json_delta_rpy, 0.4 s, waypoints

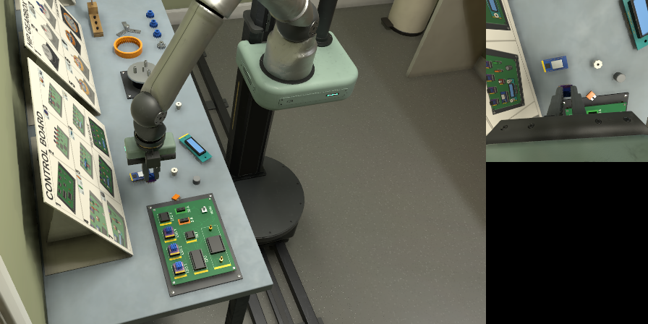R 322 -466 62, -1 0 -100, 4 100 0, 13. Base. Camera 1128 -618 1087, -59 29 -76, 31 94 11

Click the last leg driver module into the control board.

{"arm": {"position": {"x": 34.1, "y": 2.9, "z": 0.0}, "rotation": {"roll": -0.3, "pitch": -0.2, "yaw": 36.6}, "grip": 0.00}, "base": {"forward": -0.1, "left": 0.0, "turn_left": 0.0}}
